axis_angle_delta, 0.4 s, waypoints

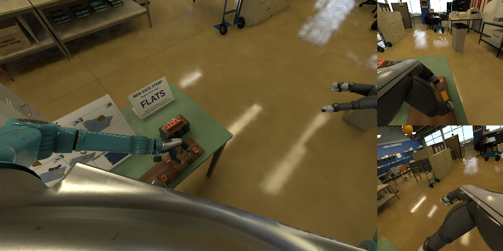R 492 -293 398, 33 79 -52, 91 -40 -4, 96, tips 15 -12 123, 21 106 124, 4 106 125. L 324 102 66, -21 -58 -79, -94 34 0, 21, tips 15 -22 124, 15 -72 125, 7 -43 74. Base. Head 16 57. Camera 86 19 726, 52 15 -84, 27 -96 0

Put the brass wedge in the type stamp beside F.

right position: 0.0 0.0 0.0
left position: 1.2 -1.1 -1.1; rotation: 0.83 -0.42 -0.37 0.7; gripper: 2.1; thumb: 0.0 0.0 0.0; index: 0.0 0.0 0.0; middle: 0.0 0.0 0.0
base: 0.0 0.0 0.0
head: 0.1 -0.1
